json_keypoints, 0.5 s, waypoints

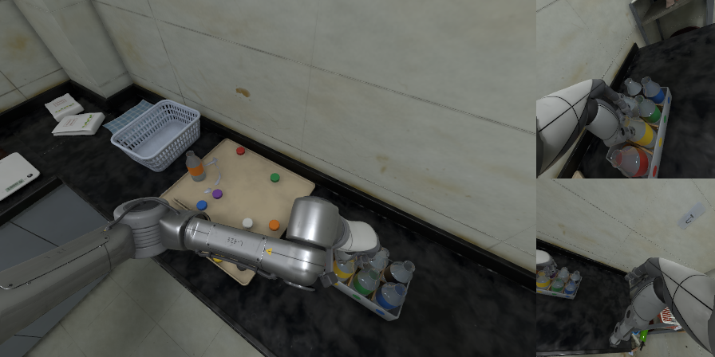R 631 -152 1206, 0 0 -100, 100 0 0, 104, tips 9 -10 133, 25 112 135, 7 113 135, -11 113 131. L 707 119 902, 2 -2 -100, -91 42 -3, 17, tips 16 -32 134, 26 -64 135, 6 -68 135, -12 -46 60. Base. Camera 451 71 1470, 33 50 -80, 81 -58 -3
{"right": {"points": [631.5, -151.7, 1326.2, 569.4, -151.8, 1206.4, 693.1, -151.7, 1206.1], "thumb": [8.8, -9.9, 133.1], "index": [24.9, 112.2, 134.9], "middle": [6.5, 112.7, 135.3], "ring": [-11.4, 113.1, 131.4]}, "left": {"points": [704.1, 121.3, 1022.2, 689.6, 126.5, 901.7, 723.5, 110.8, 902.7], "thumb": [15.6, -32.5, 133.9], "index": [26.0, -64.0, 135.5], "middle": [6.3, -68.1, 135.0], "ring": [-11.6, -46.3, 60.0]}, "base": [0.0, 0.0, 0.000]}

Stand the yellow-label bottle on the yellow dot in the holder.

{"right": {"points": [631.6, -151.8, 1326.2, 569.4, -151.8, 1206.3, 693.1, -151.8, 1206.0]}, "left": {"points": [704.3, 121.9, 999.5, 696.9, 123.8, 879.2, 717.2, 114.5, 879.9], "thumb": [15.6, -56.4, 125.9], "index": [23.6, -52.2, 131.4], "middle": [6.0, -56.8, 130.4], "ring": [-11.1, -46.1, 60.2]}, "base": [-0.1, 0.0, 0.000]}
